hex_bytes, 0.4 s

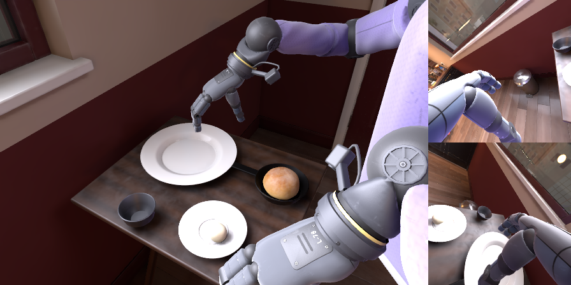R 4 397 584, 0 100 0, -97 0 -24, 83, tips 17 -11 104, 26 92 107, 7 92 107. L 62 353 178, 0 100 0, 97 0 24, 83, tips 17 11 104, 26 -92 107, 7 -92 107. Camera 1364, -1 62 79, 100 2 0

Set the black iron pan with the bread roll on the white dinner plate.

87E7A28C28DC8067FF32580088D80D800767800800767800800800800800800800000800800800800800800800800800
